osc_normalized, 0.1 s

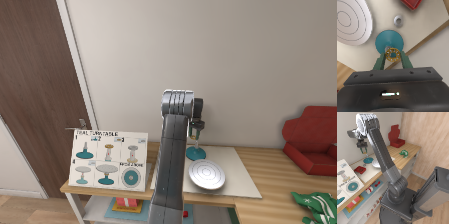R 623 -246 1058, 0 0 -100, 76 65 0, 42. Base. Camera -76 -10 1554, 91 -9 -41, -10 -100 0

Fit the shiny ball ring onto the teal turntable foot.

[-0.008, -0.041, -0.028, 0.000, 0.000, 0.000, 0.41, 0.000, 0.000, 0.000]
